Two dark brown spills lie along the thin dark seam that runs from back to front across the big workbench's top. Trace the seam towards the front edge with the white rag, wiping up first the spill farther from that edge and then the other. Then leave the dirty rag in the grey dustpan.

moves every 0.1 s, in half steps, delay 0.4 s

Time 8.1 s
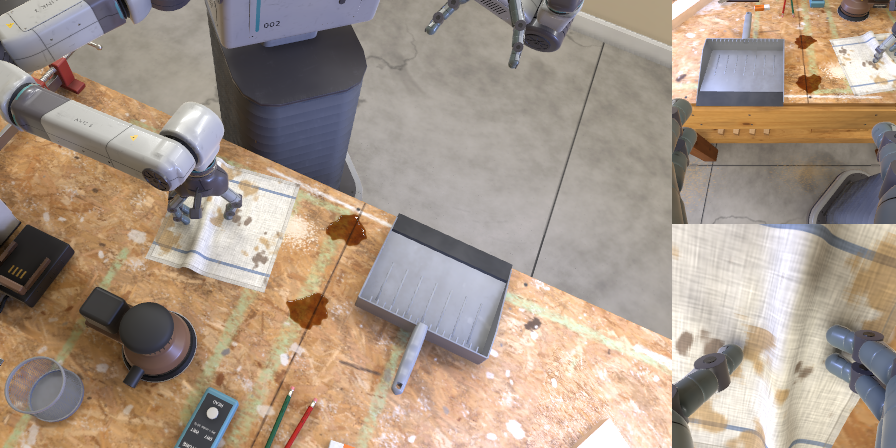C563 R461739372499600493400498495060t500461645i512538646m488539646e373685407 L574669423467562429411504545126t500575645i512426647m488426647e637713487

Rt500505500i500495500 L499496504
Rt500505500i500495500m500496500
Rt500505500i500495500m500496500
Rt500505500i500495500m500496500
Ri500495500m500496500
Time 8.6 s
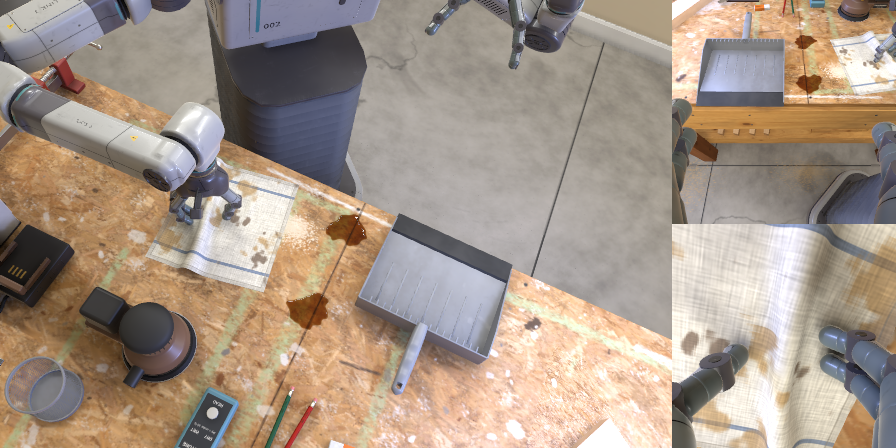C563 R461738372499600493400499494050t500466645i512532646m488534646e374685407 L574669422467562429411504545126t500575645i512426647m488426647e637713487

Rt500505500i500495500m500496500
Ri500495500m500496500
Rt500504500i500495500m500496500
Rt500504500i500495500m500496500
Rt500504500i500495500m500496500
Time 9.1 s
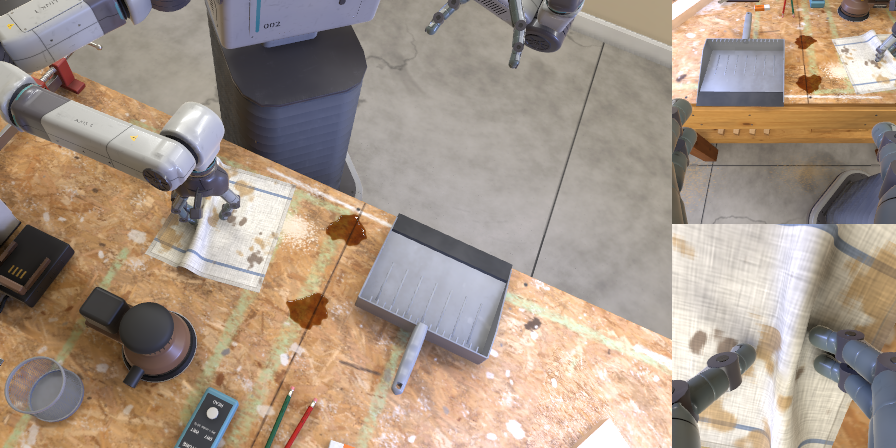C563 R461738372499600493400498495039t500471645i512525646m488529646e374685407 L574669423467562429411504545126t500575645i512426647m488426647e637713487

Rt500504500i500495500m500496500
Rt500504500i500495500
Rt500504500i500495500m500496500
Rt500504500i500495500
Rt500504500i500495500m500497500
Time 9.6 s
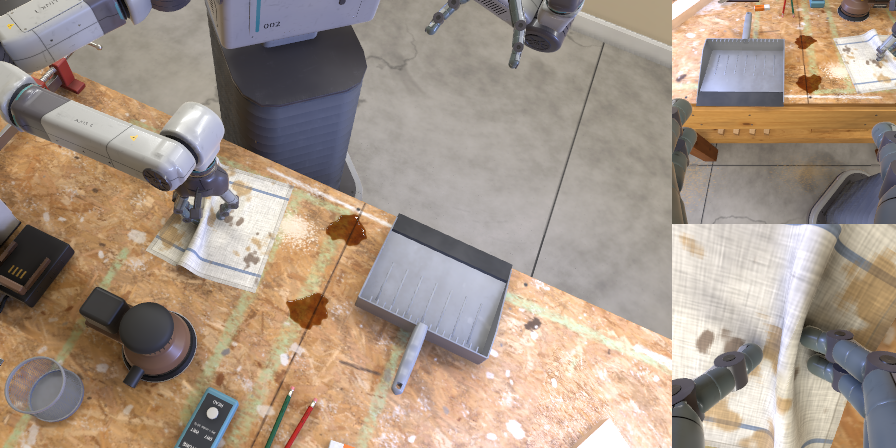C563 R461738372499600493400498495028t500476645i512518646m488524646e373685407 L574669423467562429411504545126t500575645i512426647m488426647e637713487

Rt500504501i500495500m500497501
Rt500504501i500495500m500497501
R498498501t500504501i500495500m500496501
Rt500505500i500495500m500495500
R500498502t500506500i500495500m500495500
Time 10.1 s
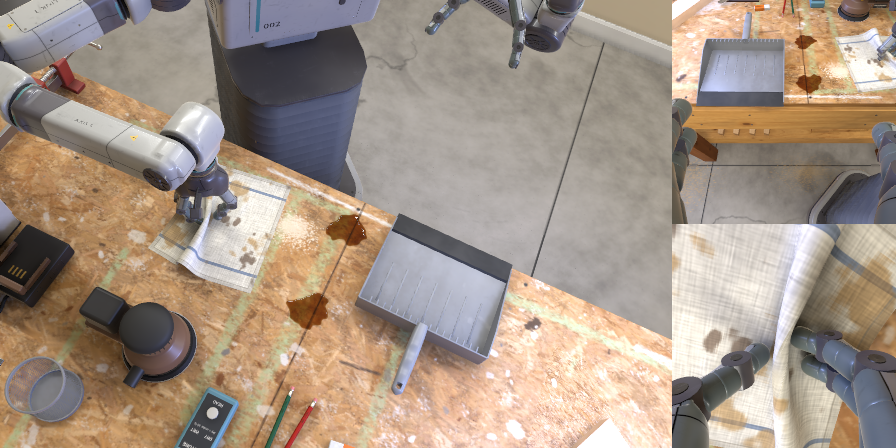C563 R461738372499600493400498495017t500481645i512512647m488520646e373685407 L574669423467562429411504545126t500575645i512426647m488426647e637713487

Rt500506500i500495500m500495500
Rt500506500i500494500m500495500
Rt500506500m500495500
Rt500506500m500495500
Rt500502499m500495500
